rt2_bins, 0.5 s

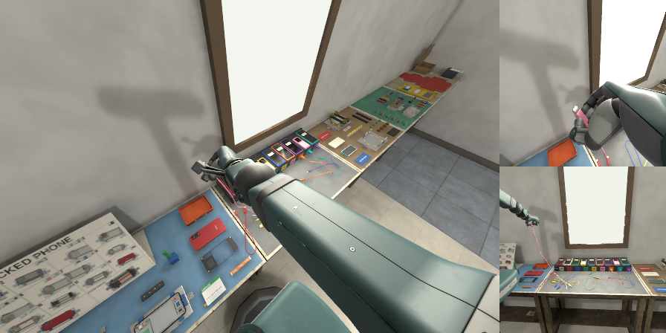R 77 546 454, -46 53 -71, 75 67 2, 6, tips 19 30 106, 19 56 107, 6 45 62. Base. Head 52 50. Camera -13 234 825, 40 51 -77, 79 -62 0

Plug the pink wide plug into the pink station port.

0 172 121 135 128 128 106 255 128 128 128 128 128 128 128 128 128 128 128 128 128 128
